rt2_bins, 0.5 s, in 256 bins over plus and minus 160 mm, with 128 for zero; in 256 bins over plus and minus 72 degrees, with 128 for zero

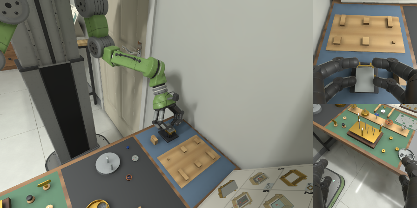R 255 -445 139, 61 28 -74, 46 -89 5, 126, tips 18 -74 147, 18 74 147, -18 74 147, -18 -74 147. L 508 243 53, 65 -5 -76, -8 -100 0, 19, tips 18 18 130, 18 -17 129, -18 -22 131, -18 22 130. Base. Camera 769 -153 527, -54 58 -61, 66 74 12

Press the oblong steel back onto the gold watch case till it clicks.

0 128 128 128 128 128 128 0 128 128 128 128 128 128 128 128 128 128 128 128 130 128 133 128 127 128 217 128 128 128 128 128 128 128 128 128 128 128 128 128 128 128
